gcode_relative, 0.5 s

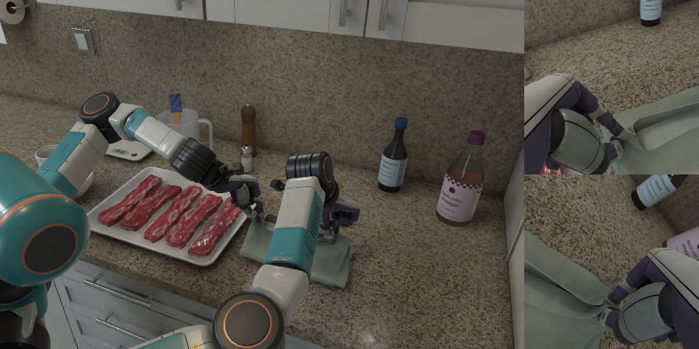R 696 23 74, -1 -23 -97, 86 50 -12, 0, tips 17 47 121, 17 61 122, 7 34 72, -8 28 64, -17 31 56. L 565 148 85, 26 -37 -89, -70 -71 9, 0, tips 14 -42 121, 21 -55 121, 6 -36 81, -8 -29 70, -17 -30 62. Camera 282 -596 698, 31 79 -53, 93 -37 0

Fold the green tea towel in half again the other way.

T1 G91 G1 X-14.4 Y-12.2 Z31.4 A1.1 B-0.6 C0.1 S0.2
T2 G91 G1 X-10.6 Y-3.3 Z25.3 A-3.5 B1.9 C10.5 S0.5
